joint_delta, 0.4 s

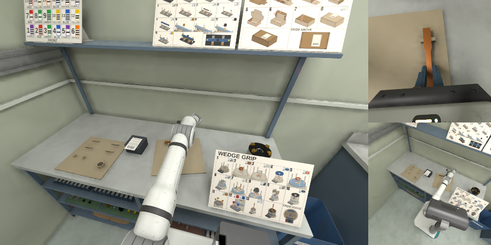R joints 91 75 43 30 74 61, 152 -707 29, 48 15 -87, 28 -96 -1, 12. Torso joints 592. Base. Head -77 36. Camera -57 64 780, 18 -79 -59, -98 -22 0

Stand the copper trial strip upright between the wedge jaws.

R500487508499504502488 B500500500
